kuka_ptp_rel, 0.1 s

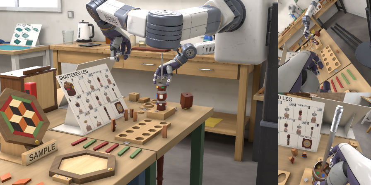R joints 16 64 -36 106 51 -37 55, 529 -300 163, 7 45 -89, 98 -17 -1, 44, tips 15 7 124, 15 87 126, 6 44 74, -10 40 65, -22 40 58. L joints 50 82 -42 111 -59 83 116, 400 330 370, 0 0 -100, 3 100 0, 23, tips 16 -21 107, 17 -73 108, 6 -44 74, -10 -40 66, -21 -39 59. Torso joints 817. Base. Camera -315 1531 587, 46 -86 -23, -88 -47 0

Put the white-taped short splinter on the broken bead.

R: PTP_REL {A1 0.02, A2 0.08, A3 0.04, A4 0.12, A5 0.03, A6 -0.08, A7 0.07}
R: GRIP(43.1)
R: SET_ring({ring_x 0.5, ring_y 0.1, ring_z 1.5})
L: GRIP(22.6)
